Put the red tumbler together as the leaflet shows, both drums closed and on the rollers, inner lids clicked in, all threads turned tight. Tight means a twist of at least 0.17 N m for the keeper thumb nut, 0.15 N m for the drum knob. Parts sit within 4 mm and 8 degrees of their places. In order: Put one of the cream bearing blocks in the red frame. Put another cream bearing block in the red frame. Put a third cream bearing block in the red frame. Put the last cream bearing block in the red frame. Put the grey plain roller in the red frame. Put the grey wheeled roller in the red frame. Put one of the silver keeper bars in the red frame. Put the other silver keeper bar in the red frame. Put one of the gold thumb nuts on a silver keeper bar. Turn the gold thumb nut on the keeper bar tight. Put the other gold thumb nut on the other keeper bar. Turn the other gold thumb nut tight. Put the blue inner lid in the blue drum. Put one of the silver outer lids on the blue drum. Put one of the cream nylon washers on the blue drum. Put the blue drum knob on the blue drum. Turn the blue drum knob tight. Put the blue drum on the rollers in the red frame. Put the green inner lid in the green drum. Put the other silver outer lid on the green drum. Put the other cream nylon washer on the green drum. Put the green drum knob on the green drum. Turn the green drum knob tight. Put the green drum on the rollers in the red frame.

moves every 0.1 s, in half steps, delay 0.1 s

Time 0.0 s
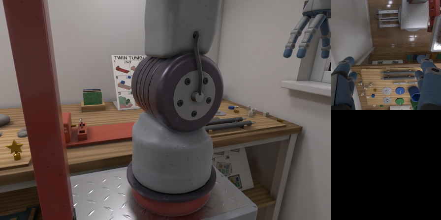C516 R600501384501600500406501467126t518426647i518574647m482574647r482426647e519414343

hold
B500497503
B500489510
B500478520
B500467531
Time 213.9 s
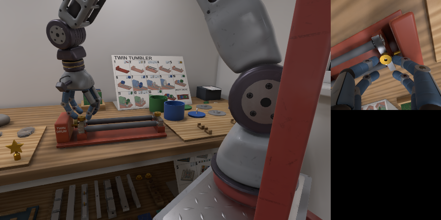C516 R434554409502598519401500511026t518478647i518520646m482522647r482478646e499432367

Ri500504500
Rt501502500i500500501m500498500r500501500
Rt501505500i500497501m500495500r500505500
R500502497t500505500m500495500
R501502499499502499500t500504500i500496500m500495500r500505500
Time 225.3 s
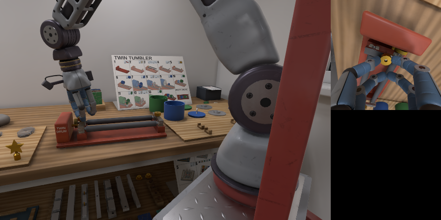C516 R437554407516598510445500583020t518483647i518519646m482509643r482494643e495435369

R503502489500600500500t500510496i500486495m500496498r500503498
R501500487500602500500i500484494m500495498r500504498
R498500487500602500500t501511495i500483493m500494497r500506497
R497500489500602500500t501513494i500480492m500492496r500508496
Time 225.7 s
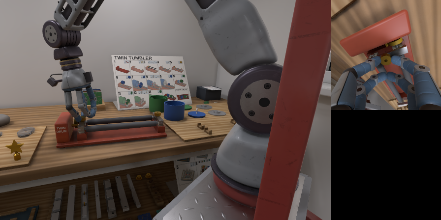C516 R438554404519598497518500598019t518483646i518519646m482508643r482495642e494437372

R493500490500600500500t500514494i500479492m500491496r500509496
R491500492500600500500t500512495i500482493m500493497r500507497
R490500493500598500500t500511496i500484494m500495498r500505498
R491500494500582500500t500513495i500481493m500492497r500507497
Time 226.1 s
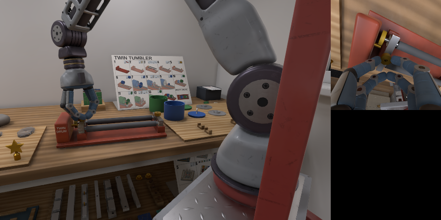C516 R436555402511598484581500559018t518484646i518518645m482507642r482495642e495437375

R493500496500562500500t500508497i500489496m500499499r500501499
R496500499500534500500t500506498i500491498m500502501r500498501
Rt500508497i500489496m500500499r500501499
Rt500506497i500491497m500501500r500499500
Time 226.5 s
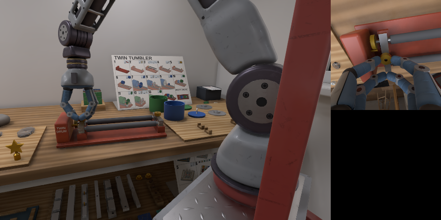C516 R434554401503598481599500516019t518483646i518518646m482508643r482494642e497435375

Rt500506498
Rt500505498i500493498
Rt500502499i500498499r500501500
R500500500500496500500t501500500i500501500r500501500
R503500500500484500500t500499500r500499500
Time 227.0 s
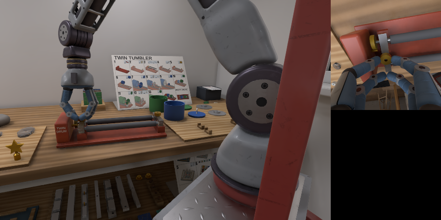C516 R434554401503598481599500517021t518482646i518519646m482509643r482494643e497435375

R504500501500470500500i500501500m500501500
R507502501503452500500t500499500m500502500r500498500
R509502503503434500500t500497500i500503500m500504500r500497500
R510500504503420503500t500497500i500503500r500497500
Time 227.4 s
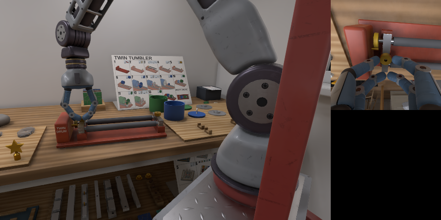C516 R436555401508598484590500544024t518480647i518520646m482510643r482492643e496436375

R509502508504410504500m500504501r500496501
R509500508503406506500m500506502r500491502
R507502510503406506500i500500501m500507503r500490503
R506502511503406508500m500507503r500491503
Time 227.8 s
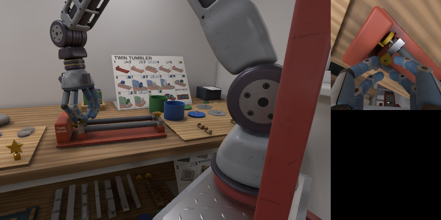C516 R438555403513599493543501590029t518478646i518523646m482516644r482486644e496435373

R502502513502406507500r500494502
R500500514499406507500m500503501
R499502513499406507500
R496502513499406504500r500499500
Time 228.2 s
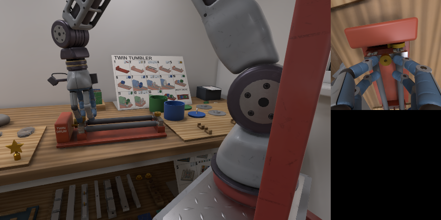C516 R438555406508600502474500597029t518478646i518523647m482522647r482479646e498434371

R492500511499408501500
R493500510499422501500
R494500506500442500500
R497500503500468500500
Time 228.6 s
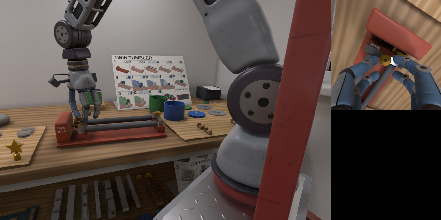C516 R437555409504600505423500563029t518478646i518523647m482522647r482478646e499433371

hold
R500500500
hold
Rt500501500i500498500m500498500r500501500
Rt500505500i500494500m500495500r500504500
R500500500500502500500
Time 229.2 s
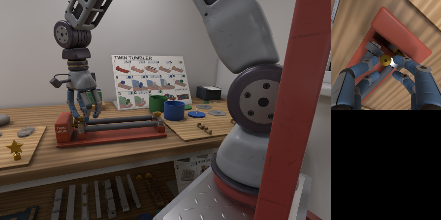C516 R436555409504600506417500556029t518478646i518523647m482522647r482478646e499433371

Rt500505500i500494500m500495500r500504500
R500500500500504500500t500501500i500498499m500499500r500501500
R501500499500510500500t500507497i500489496m500491496r500509497
R503500497500520500500t500513494i500480491m500482492r500517493
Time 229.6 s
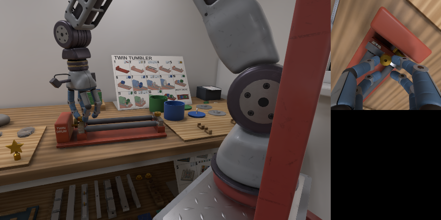C516 R436555409504600506418500558021t518481647i518518647m482517647r482482646e499433371

R504500496500544500500t500517492i500475488m500478489r500521490
R506500491500570500500t500516493i500476489m500485493r500515493
R508500489500590500500t500517493i500475489m500489495r500512495
R505498486500602500500
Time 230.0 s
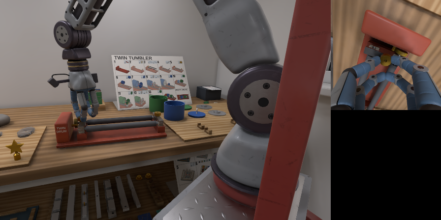C516 R437556408506600504441500581018t518483646i518517646m482505641r482493642e499433371

R503498486500606500500
R501500484500608500500
R498500484501608499500
R493498485501608499500t500516494i500476490m500490495r500510495
